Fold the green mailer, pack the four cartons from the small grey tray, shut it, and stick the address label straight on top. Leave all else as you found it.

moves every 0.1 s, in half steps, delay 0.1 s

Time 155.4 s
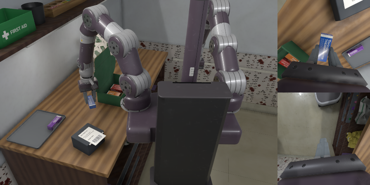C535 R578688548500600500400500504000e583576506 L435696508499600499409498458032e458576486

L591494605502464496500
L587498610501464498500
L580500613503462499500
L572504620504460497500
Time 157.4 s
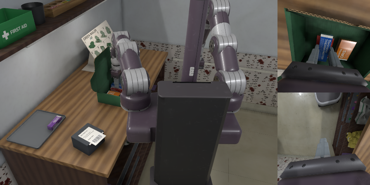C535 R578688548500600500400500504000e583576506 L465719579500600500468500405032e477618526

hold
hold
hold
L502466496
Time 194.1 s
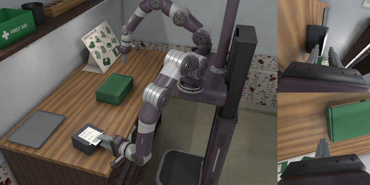C535 R471694609482598492468486406000e527588598 L451710448418517555486401509034e516635431

L492500507
hold
hold
L502498501500500500466
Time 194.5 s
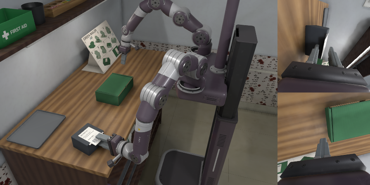C535 R471694609482598492468486406000e527588598 L449710449418517554486401509034e514636433

hold
hold
hold
R502500501
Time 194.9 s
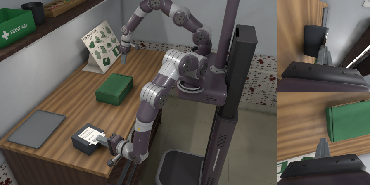C535 R471694609482598492468486406000e527588598 L449710449418516554486401509000e513635433

hold
hold
hold
L504496500
L504484500
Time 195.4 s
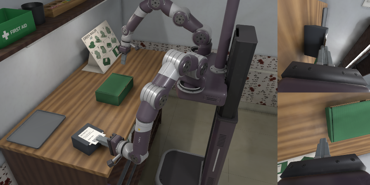C535 R471694609482598492468486406000e527589598 L449710449418516554487401509000e513636433

L504462500
L506440501
L516422508
L523420521500500500500
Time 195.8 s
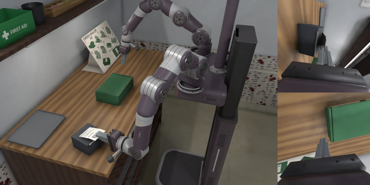C535 R471694609482598492468486406000e527588598 L450701449418517554486401509000e514628434

L522444557500498500500
L518474594501496503500
L518492611501496503500
L519498614501496503500
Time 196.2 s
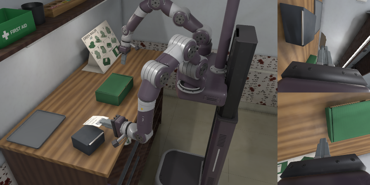C535 R471694609482598492468486406000e527589598 L454692463416517552486401509000e514615440

L518496611501496503500
L519496610502496501500
L519496610502496501500
L518496611501494503500
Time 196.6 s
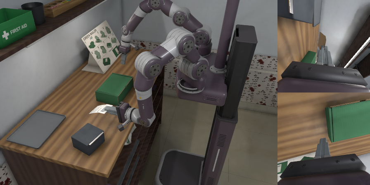C535 R471694609482598492468486406000e527588598 L457692486414516548486401508000e509613454

L518496611501494503500
L519496610501496503500
L519496610501496503500
L519498610501494503500
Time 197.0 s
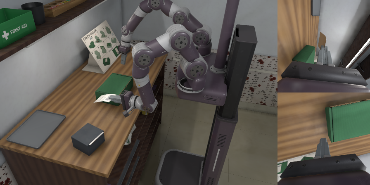C535 R471694610482598492468486406000e527588598 L460691509412515545487401507000e504614478

L519498610
L519496610502496501500
L519496610502494501500
L519496610499494502500
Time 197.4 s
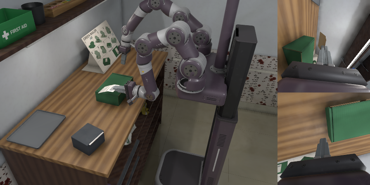C535 R471694610482598492468486406000e527588598 L464691532410514542487401505000e508615507

L519496610499494502500
L517496609499494502500
L517496609500494500500
L517500604502494501500
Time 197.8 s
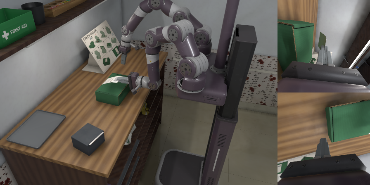C535 R471694610482598492468486406000e527588598 L467691555408512538489401505000e521615529

L515522587
L513542566500498500500
L507532533
L502512508
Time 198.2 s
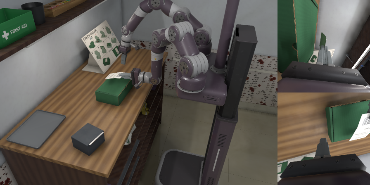C535 R471694610482598492468486406000e527588598 L470696573407512535489401504000e530621541

hold
hold
hold
hold
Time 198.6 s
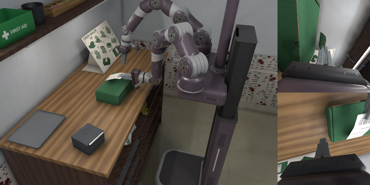C535 R471694610482598492468486406000e527588598 L470697573407512535489401504000e530622542

hold
hold
R500498496
R501498494
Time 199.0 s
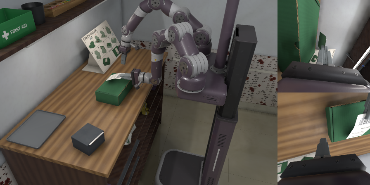C535 R471694610482598492468486406000e527588598 L470697573407512535489401504000e530622542

hold
hold
hold
R478502468496500500500 L503512495
R457506436491500500500 L506528492
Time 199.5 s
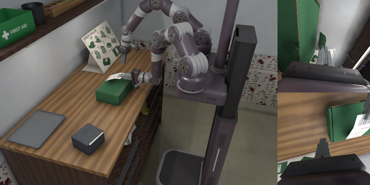C535 R471694609482598492468486406000e527588598 L470697573407512535489401504000e530622542

R445510421488498498500 L510534490
R445510421487498500500 L509534491
R451518422488498501500 L507528495
R458526421493500501500 L504520497
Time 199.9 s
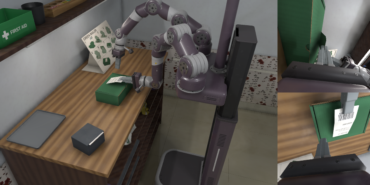C535 R460696595484597484468479407000e521595592 L471703572407512535489401504000e530628542

R466536423
R472542429497500501500 L502502496
R484540453
R494532481
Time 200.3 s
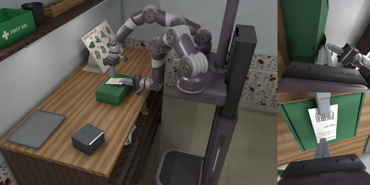C535 R453704580485597481468477408000e515605584 L472706571407512535489401504000e530631543

R501524498
R503520499 L502496501500500500514
L503492499
L503488499
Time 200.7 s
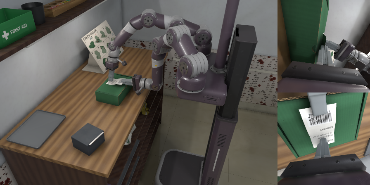C535 R452709577484597480468476408000e514609583 L471706571407512535489401504004e530631543

R503510499
R503510499501500498500 L504496497
R503510499496500486500 L524494490
R503508499491500475500 L540492476
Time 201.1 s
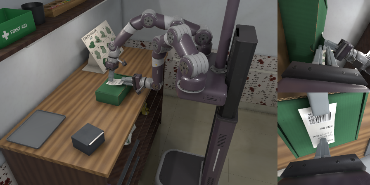C535 R452709577484597480468476408000e514609583 L472705571407512535489401504014e530630543

R505494498492500480500 L522490446
R514480494 L489488415
R538480484 L469484397
R558490476500500500500 L465480391
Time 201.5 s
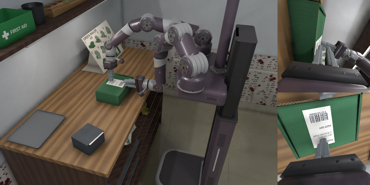C535 R453707577496597476465476409000e513614584 L475703561407512535488401504014e530627539

R548506482 L462474392
R522516493 L459466394
R504520500 L454454403
R500516500501500503500 L456446416
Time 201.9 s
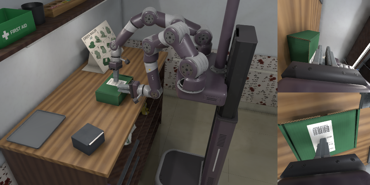C535 R461708574496597476465476409000e515607583 L467698539407512536488401504014e515623523

R501512498506500514500 L474460447
R504506497509500525500
R508490498507500517500 L498498499
R516476495 L499500502500498500540
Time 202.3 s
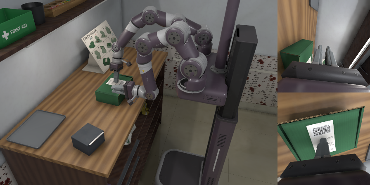C535 R461709574486597479468476409000e516603582 L461690527407512536489401504014e508615510

R536476487 L500498500500500500540
R559490479500500500500 L503498499500500500529
R548506482
R522518493 L504498500
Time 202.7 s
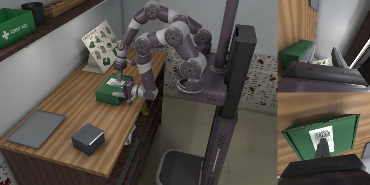C535 R467706572484597480468476408000e519596580 L460691527407512535489401504060e508615510

R503522499
R500520500499500497500
R501510498494500486500
R503504499491500475500
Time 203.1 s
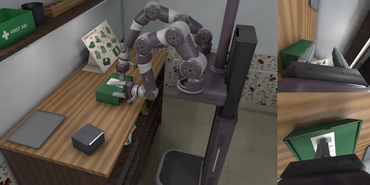C535 R469709571484597480468476408000e518597580 L460691527407512535488401504060e508615510

R502482501492500480500
R500460500
R500462500
hold
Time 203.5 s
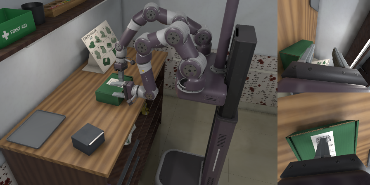C535 R469706571497597476465476409000e518598581 L460691527407512535488401504060e508615510

hold
R502498501
hold
hold
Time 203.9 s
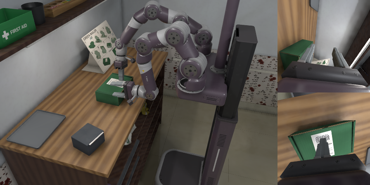C535 R470704571496597476465476409000e518597581 L461691527407512535489401504060e508615510

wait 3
L502498501
R502498501
L502498501
hold
hold
R519458524511500508540
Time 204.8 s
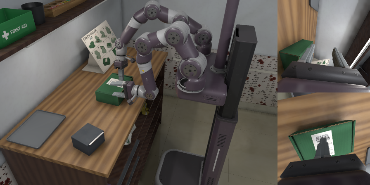C535 R470704571496597476465476409000e518597581 L460691527407512535488401504060e508615510

R535420548522500514540
R551418575524500510540 L504498500
R561440594519500499527
R561456607517500493500
